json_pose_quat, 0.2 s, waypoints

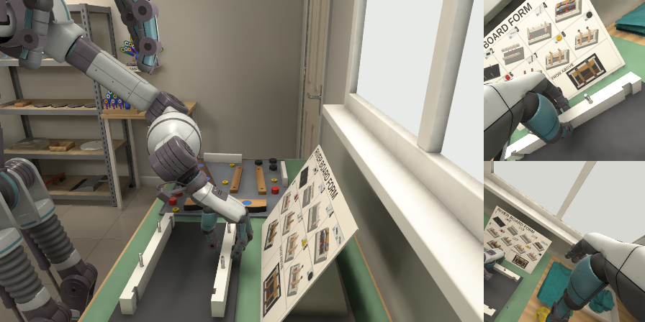R 498 -462 533, 0 0 -100, 100 0 0, 119, tips 21 -14 152, 30 130 154, 6 130 155. L 624 -185 67, 1 2 -100, -100 2 -1, 18, tips 21 -38 153, 34 -76 155, 9 -76 155. Base. Camera 699 -873 561, -5 93 -36, 100 5 -1
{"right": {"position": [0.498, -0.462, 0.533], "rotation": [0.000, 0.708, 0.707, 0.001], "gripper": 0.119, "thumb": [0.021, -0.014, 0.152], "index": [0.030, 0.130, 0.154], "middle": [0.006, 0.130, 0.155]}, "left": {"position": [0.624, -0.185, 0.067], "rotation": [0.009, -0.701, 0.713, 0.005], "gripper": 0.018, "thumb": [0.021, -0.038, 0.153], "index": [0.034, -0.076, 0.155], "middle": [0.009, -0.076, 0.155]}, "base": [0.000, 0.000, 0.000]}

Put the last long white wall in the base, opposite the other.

{"right": {"rotation": [0.000, 0.707, 0.707, 0.000]}, "left": {"position": [0.624, -0.186, 0.061], "rotation": [0.008, -0.701, 0.713, 0.004], "gripper": 0.004, "thumb": [0.021, -0.041, 0.152], "index": [0.033, -0.074, 0.154], "middle": [0.009, -0.075, 0.154]}}
